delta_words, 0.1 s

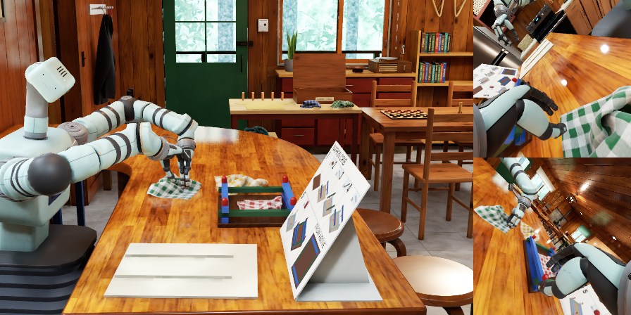R -161 454 1603, 21 94 27, 57 -34 75, 28, tips 13 19 104, 18 60 105, 3 60 105. L -176 580 1933, 0 100 -1, -15 1 99, 26, tips 13 -20 104, 18 -58 105, 3 -59 105. Base. Camera 1626, 0 24 97, 100 0 0

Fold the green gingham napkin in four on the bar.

R left 1 tipaway 0 close 1t500500500i499500500m500500500 L left 1 down 2 tipaway 0 open 1t500501500i500499500m500499500 B500500500
